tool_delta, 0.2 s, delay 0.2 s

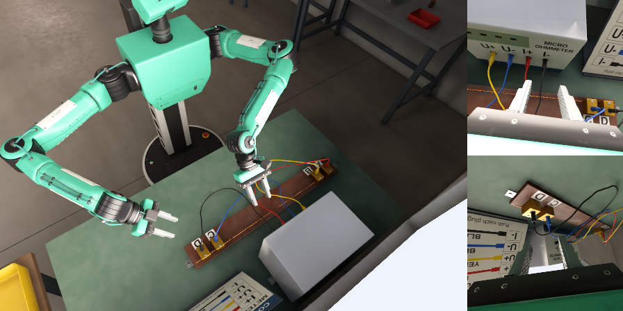R -193 929 340, 77 63 -7, 9 0 100, 45. L 103 880 426, 34 76 -55, -85 0 -53, 45. Base. Camera 1088, 1 83 56, 100 -1 0

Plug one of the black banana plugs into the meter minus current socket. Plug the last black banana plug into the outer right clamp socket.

R499501495500501500500 L501500494500500500500
